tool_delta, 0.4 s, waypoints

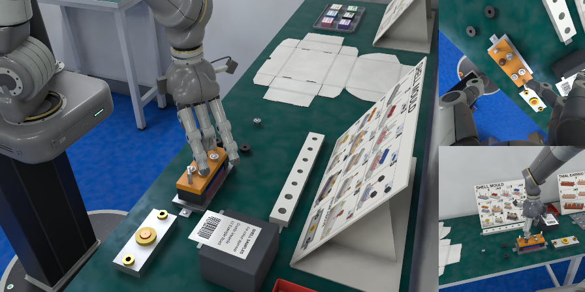R -73 522 709, 1 100 -2, 42 -2 -91, 80, tips 0 -61 176, 30 125 157, 0 42 173, -30 119 162. Camera 670, -3 61 79, 100 5 0

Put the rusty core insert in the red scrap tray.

R512483504499500536468t500517492i500500500m500483487r500505495
